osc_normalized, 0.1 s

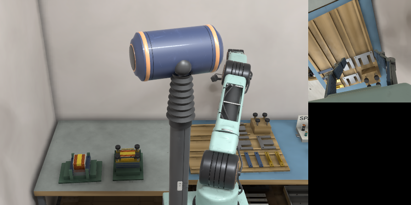R 666 -180 108, -1 1 -100, 99 -11 -1, 101. Base. Camera -963 244 1170, 85 -4 -52, -6 -100 -1

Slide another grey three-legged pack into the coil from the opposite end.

[0.011, -0.026, -0.085, -0.001, -0.001, 0.037, -0.46, 0.000, 0.000, 0.000]
